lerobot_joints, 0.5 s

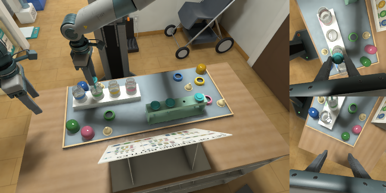R joints 100 36 -120 90 98 -66 -61, 659 -256 221, 0 0 -100, 93 36 0, 76. L joints 93 5 -115 99 89 -66 -2, 519 -60 181, -1 0 -100, 100 -9 -1, 43. Torso joints 877. Base. Camera 1077 115 764, -59 8 -80, 12 99 1
{"right_j1.pos": 99.7, "right_j2.pos": 36.3, "right_j3.pos": -120.3, "right_j4.pos": 90.2, "right_j5.pos": 98.2, "right_j6.pos": -65.7, "right_j7.pos": -60.8, "right_grip.pos": 60, "left_j1.pos": 93.1, "left_j2.pos": 5.1, "left_j3.pos": -114.6, "left_j4.pos": 99.0, "left_j5.pos": 89.4, "left_j6.pos": -65.5, "left_j7.pos": -1.8, "left_grip.pos": 34, "t1.pos": 877.4, "forward.pos": 0.0, "left.pos": 0.0, "turn_left.pos": 0.0}

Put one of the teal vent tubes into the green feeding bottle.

{"right_j1.pos": 99.9, "right_j2.pos": 36.4, "right_j3.pos": -120.2, "right_j4.pos": 90.4, "right_j5.pos": 98.3, "right_j6.pos": -65.8, "right_j7.pos": -60.7, "right_grip.pos": 60, "left_j1.pos": 89.9, "left_j2.pos": 4.3, "left_j3.pos": -116.6, "left_j4.pos": 97.3, "left_j5.pos": 85.8, "left_j6.pos": -63.8, "left_j7.pos": -1.1, "left_grip.pos": 47, "t1.pos": 876.3, "forward.pos": 0.0, "left.pos": 0.0, "turn_left.pos": 0.0}
